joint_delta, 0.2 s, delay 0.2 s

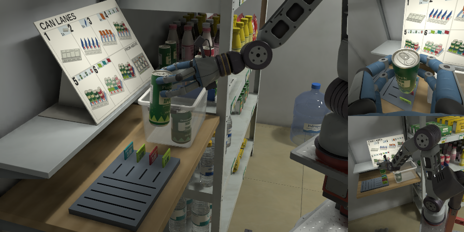R joints 25 3 134 25 -33 76, 807 -296 254, 75 -60 -28, -64 -77 -6, 49, tips 18 -32 146, 18 32 146, -18 32 146, -18 -33 146. Torso joints 351. Base. Camera 1387 407 600, -59 -68 -44, -75 66 -1

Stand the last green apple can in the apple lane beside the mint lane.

R662387558036555827486t500524493i500466488m500466488r500533488 B500500500
